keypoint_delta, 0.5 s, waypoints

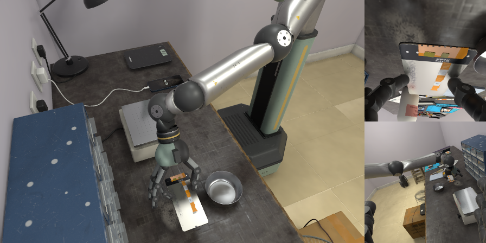R -145 282 1022, 39 14 -91, -89 29 -34, 126, tips 0 -75 145, 23 74 147, 0 74 147, -23 74 147. L -5 640 349, 19 83 -53, 94 1 35, 50, tips 0 39 145, 23 -80 144, 0 -29 148, -23 -78 145. Camera 734, 0 72 69, 100 0 0

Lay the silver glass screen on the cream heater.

R500497500501500500500499500 L500497500486499495513500505t500471492i500502501m500542480r500501500
